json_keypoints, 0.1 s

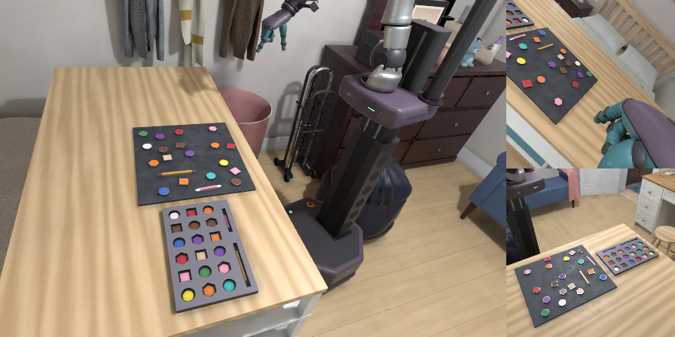R 349 -297 1201, 0 0 -100, 100 0 0, 72, tips 15 -12 123, 15 106 124, 6 43 74, -10 40 66, -22 39 59. Base. Camera 1057 657 1591, -47 -61 -64, -85 50 14
{"arm": {"points": [348.8, -296.6, 1321.1, 303.0, -296.6, 1201.1, 394.8, -296.6, 1201.2], "thumb": [15.1, -12.3, 123.0], "index": [15.3, 105.5, 123.8], "middle": [6.0, 43.5, 74.1], "ring": [-9.8, 39.9, 66.1], "little": [-21.6, 38.6, 59.4]}, "base": [0.0, 0.0, 0.000]}

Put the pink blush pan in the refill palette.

{"arm": {"points": [349.9, -297.5, 1320.9, 304.0, -297.4, 1201.0, 395.7, -297.4, 1200.9], "thumb": [14.9, -12.0, 123.1], "index": [15.4, 105.7, 124.1], "middle": [5.9, 43.2, 74.6], "ring": [-9.8, 40.0, 66.0], "little": [-21.4, 38.6, 59.9]}, "base": [40.2, 37.2, -0.055]}
